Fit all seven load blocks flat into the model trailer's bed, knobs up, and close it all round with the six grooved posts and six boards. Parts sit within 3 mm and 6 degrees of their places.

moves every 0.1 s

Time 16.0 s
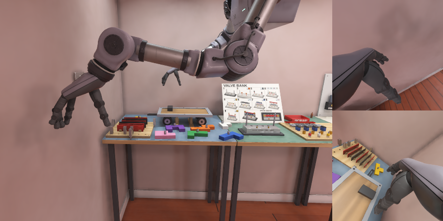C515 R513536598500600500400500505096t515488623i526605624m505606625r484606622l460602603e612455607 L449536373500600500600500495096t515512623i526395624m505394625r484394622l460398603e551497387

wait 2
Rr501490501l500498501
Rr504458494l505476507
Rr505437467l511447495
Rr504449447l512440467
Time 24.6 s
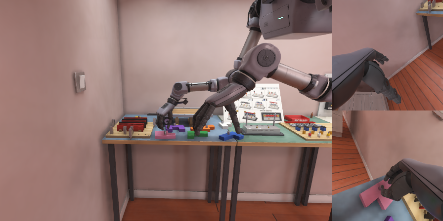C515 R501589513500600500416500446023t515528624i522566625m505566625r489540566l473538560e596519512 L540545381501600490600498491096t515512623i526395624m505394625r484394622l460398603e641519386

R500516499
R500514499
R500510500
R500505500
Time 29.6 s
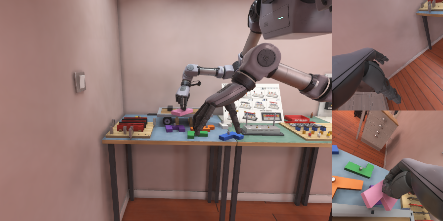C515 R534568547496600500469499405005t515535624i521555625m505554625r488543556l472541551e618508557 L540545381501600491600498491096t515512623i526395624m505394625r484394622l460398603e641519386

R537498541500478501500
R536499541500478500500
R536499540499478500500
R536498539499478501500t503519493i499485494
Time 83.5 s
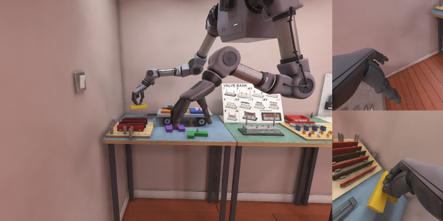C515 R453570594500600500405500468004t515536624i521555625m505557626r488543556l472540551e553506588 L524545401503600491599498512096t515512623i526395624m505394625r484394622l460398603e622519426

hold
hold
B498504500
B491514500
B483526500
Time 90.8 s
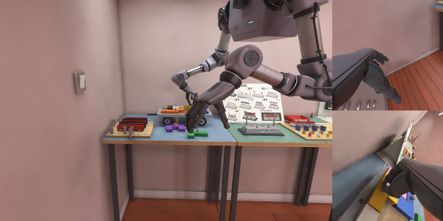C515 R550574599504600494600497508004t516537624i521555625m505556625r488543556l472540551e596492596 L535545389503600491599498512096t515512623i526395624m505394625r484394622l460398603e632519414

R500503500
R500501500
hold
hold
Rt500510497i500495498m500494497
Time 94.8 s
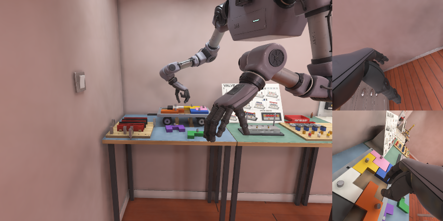C515 R528562571502600497600498499023t515528624i522566625m505566625r489540566l473538559e573485591 L547545372504600492597498525096t515512623i526395624m505394625r484394622l460398603e640519411

B504514537
B502506518
hold
hold
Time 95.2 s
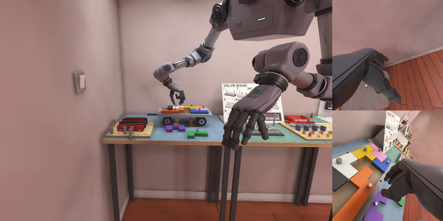C515 R521562561502600497600498506023t515528624i522566625m505566625r489540566l473538559e565485584 L554545364505600492595498532096t515512623i526395624m505394625r484394622l460398603e644519409

hold
hold
hold
hold
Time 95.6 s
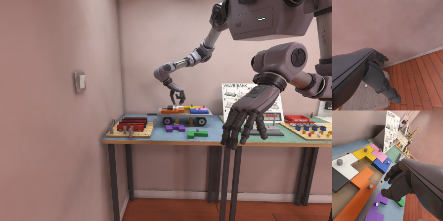C515 R521562562502600497600498506023t515528624i522566625m505566625r489540566l473538559e565485584 L554545365505600492595498532096t515512623i526395624m505394625r484394622l460398603e644519410

R499504497500502500500
R497510492501504500500
R496517487501507501500
R494523483501510501500
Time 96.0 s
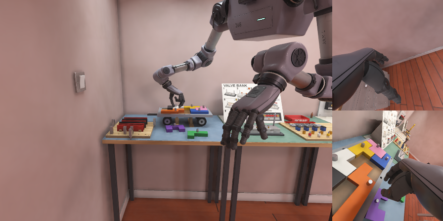C515 R520568558501600498600499498023t515528624i522566625m505566625r489540566l473538559e566492579 L554545364505600492595498532096t515512623i526395624m505394625r484394622l460398603e644519410

R493530482502511501500
R493535481502511501500
R496533484501508501500
R497529490501505501500
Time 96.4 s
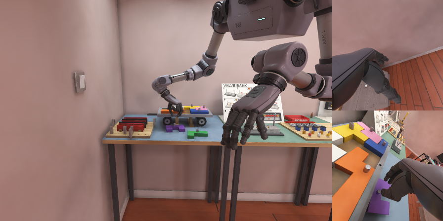C515 R518581551501600499599499485023t515528624i522566625m505566625r489540566l473538559e566506564 L554545364505600492595498532096t515512623i526395624m505394625r484394622l460398603e644519410

R498522496
R500515498
R500507500
hold
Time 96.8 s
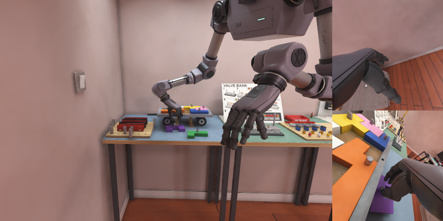C515 R517587550500600500599500484023t515528624i522566625m505566625r489540566l473538559e566510558 L554545364505600492595498532096t515512623i526395624m505394625r484394622l460398603e644519410

hold
R500500500
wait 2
R500504500
R499509500
R499514500500501500500
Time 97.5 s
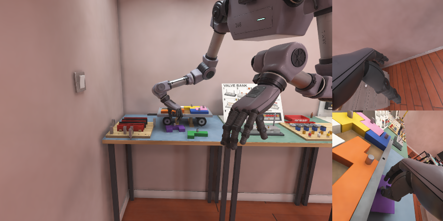C515 R517589551500600500599500483023t515528624i522566625m505566625r489540566l473538559e565511556 L554545364505600492595498532096t515512623i526395624m505394625r484394622l460398603e644519410

R499516499
R500513500
R500510500
hold
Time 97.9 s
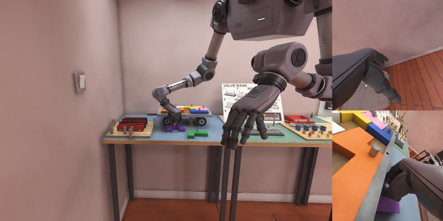C515 R517595550500600500598500483023t515528624i522566625m505566625r489540566l473538559e563513552 L554545364505600492595498532096t515512623i526395624m505394625r484394622l460398603e644519410

hold
R500500500
Rt500502500m500498500
Rt500505500i500496500m500495500
Rm500495500
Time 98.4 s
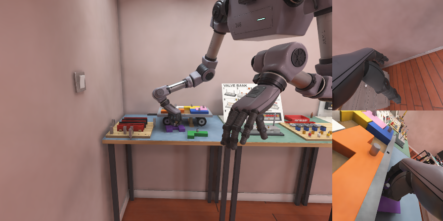C515 R517595550500600500598500483020t515530624i522565625m505564626r489540566l473538559e564513552 L554545364505600492595498532096t515512623i526395624m505394625r484394622l460398603e644519410

Rt500504500i500496500m500494500
Rt500503500i500496500m500494500
Rt500503500i500496500m500494499
Rt500501500i500496500m500494499
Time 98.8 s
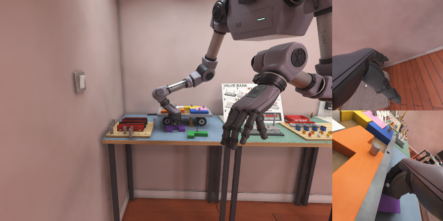C515 R517595550500600500598500483010t515533624i522560625m505557626r489540566l473538559e564513552 L554545364505600492595498532096t515512623i526395624m505394625r484394622l460398603e644519410

Rt500499500i500496500m500500499
Ri500496500
Ri500496500
Rt500502500i500499500m500499500
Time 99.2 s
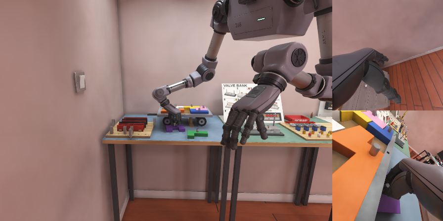C515 R517595550500600500598500483010t515532624i521556626m505558625r489540566l473538559e564513552 L554545364505600492595498532096t515512623i526395624m505394625r484394622l460398603e644519410

Rt501510498i500497499m500495499r500500499l500500499
Rt501513496i500495498m500494498r500500497l500500497
R500499500t501515495i499493497m500493497
R501494499r500500497
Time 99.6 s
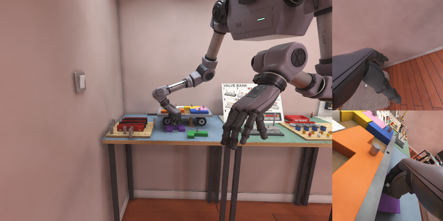C515 R517595550500600500598500483006t515535624i521555625m505556625r489540563l473538557e564513552 L554545364505600492595498532096t515512623i526395624m505394625r484394622l460398603e644519410

R503487498t501515495i499492497m500492496r500500497l500500498
R506479496m500491496l500500498
R508471494r500500497l500500498
R509467493t502517494i499492497m500490495l500501498
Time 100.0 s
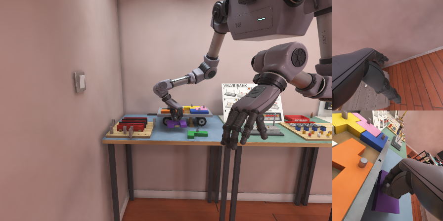C515 R520585548500600500599500483005t515535624i521555625m505556625r489540560l473538554e568510558 L554545364505600492595498532096t515512623i526395624m505394625r484394622l460398603e644519410

R509466492t502519493i499491497m500489495r500501497l500501498
R508471493t502520492i499491496m500489494l500501498
R506481495r500501498l500501498
R503491497r500501498
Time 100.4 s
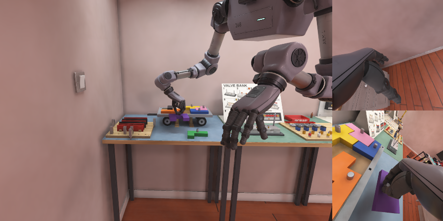C515 R523574546500600500599501483004t515536624i521554625m505556625r488541557l472539552e571504567 L554545364505600492595498532096t515512623i526395624m505394625r484394622l460398603e644519410

Rl500501499
hold
hold
R499492500
R499484500
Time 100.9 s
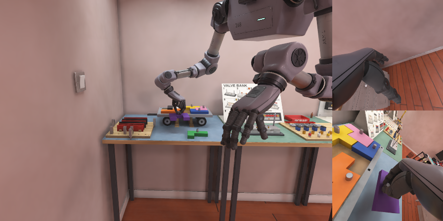C515 R523573545500600500598500483004t515536624i521555625m505556625r488542556l472540551e571503569 L554545364505600492595498532096t515512623i526395624m505394625r484394622l460398603e644519410

R500481501
R500484501
R500490500
hold
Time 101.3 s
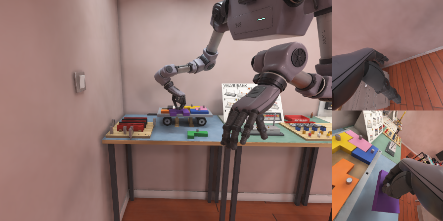C515 R523566546500600500598500483004t515536624i521555625m505556625r488542556l472540551e569498575 L554545365505600492595498532096t515512623i526395624m505394625r484394622l460398603e644519410

Rt502519493m500488494r500501500
hold
B499500499
B493504495
B483511487
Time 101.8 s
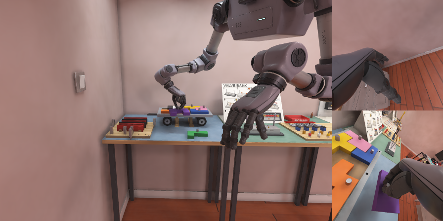C515 R523566546500600500598500482004t515536624i521554625m505556625r488543556l472540551e571498575 L554545365505600492595498532096t515512623i526395624m505394625r484394622l460398603e645519409

B470520477
B460526470
B454531465
R501500500 B451533462
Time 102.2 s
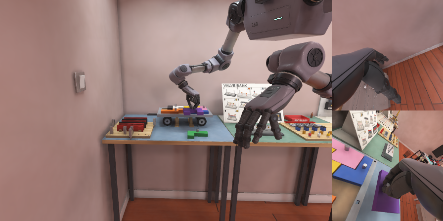C515 R549566548500600500597500474004t515536624i521554625m505556625r488543556l472540551e598497573 L564545365504600491597498523096t515512623i526395624m505394625r484394622l460398603e658519402

B452532463
B455530466
B463525472
Rm500487493 B473518479
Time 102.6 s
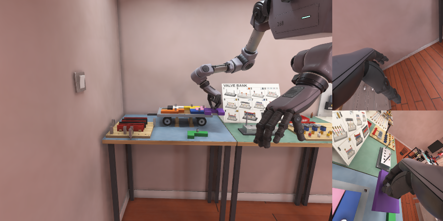C515 R581566548500600500593500464004t515536624i521554625m505556625r488543556l472540551e632497568 L578545364504600491599498513096t515512623i526395624m505394625r484394622l460398603e674519392

B486509489
hold
hold
hold
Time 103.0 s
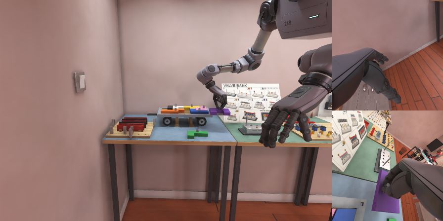C515 R587566548500600500593500462004t515536624i521554625m505556625r488543556l472540551e638497566 L579545364503600491599498512096t515512623i526395624m505394625r484394622l460398603e677519389

hold
hold
hold
hold
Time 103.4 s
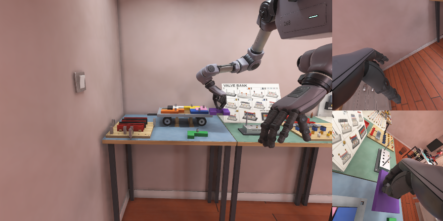C515 R586566548500600500593500462004t515536624i521554625m505556625r488543556l472540551e638497566 L579545364503600491599498512096t515512623i526395624m505394625r484394622l460398603e677519389

R497494502500503500500
R493488504500507500500
R486486510499512500500
R481489513499518500500i499492497
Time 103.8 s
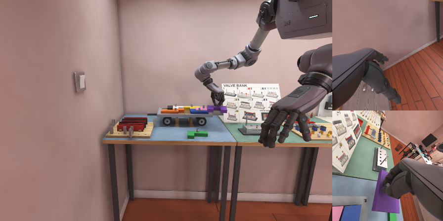C515 R583562550500600500587500451004t515536624i521554625m505556625r488543556l472540551e635491572 L579545364503600491599498512096t515512623i526395624m505394625r484394622l460398603e677519389

R476492516499523500500
R473494518498525501500
R472495519498526501500
R472496519499526501500
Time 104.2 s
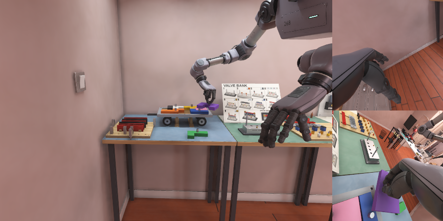C515 R571560558499600498563499422005t515536624i521555625m505556625r488543556l472540551e628482579 L579545364503600491599498512096t515512623i526395624m505394625r484394622l460398603e677519389

R472497518499526501500
R473497518499526501500
R473497519499526501500
R472497519499526502500
